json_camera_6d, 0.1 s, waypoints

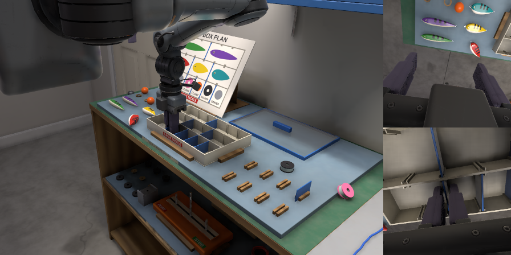R -64 3 1027, 0 89 45, 63 35 -69, 12. L -239 -326 1140, -1 89 45, 62 35 -70, 94. Base. Camera 510, 1 -89 -45
{"right": {"position": [-0.064, 0.003, 1.027], "rotation": [0.774, -0.284, 0.566, 0.633, 0.354, -0.688], "gripper": 0.012}, "left": {"position": [-0.239, -0.326, 1.140], "rotation": [0.781, -0.274, 0.561, 0.625, 0.354, -0.696], "gripper": 0.094}, "base": [0.000, 0.000, 0.000]}

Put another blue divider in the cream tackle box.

{"right": {"position": [-0.064, 0.003, 1.027], "rotation": [0.774, -0.288, 0.564, 0.633, 0.354, -0.688], "gripper": 0.009}, "left": {"position": [-0.239, -0.326, 1.140], "rotation": [0.781, -0.274, 0.561, 0.625, 0.354, -0.696], "gripper": 0.094}, "base": [0.000, 0.000, 0.000]}
